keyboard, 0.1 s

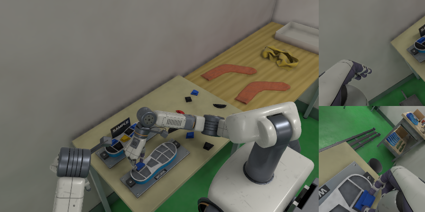R -127 944 638, 0 100 -1, -56 -1 -83, 13, tips 15 27 124, 16 65 125, 6 45 63, -10 44 56, -22 42 51. L -282 698 433, 0 100 0, 69 0 -72, 96, tips 15 12 123, 21 -106 124, 4 -106 125, -13 -107 122, -28 -104 102. Camera 1010, -2 68 73, 100 4 0

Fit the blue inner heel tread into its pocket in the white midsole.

R> f3 x13
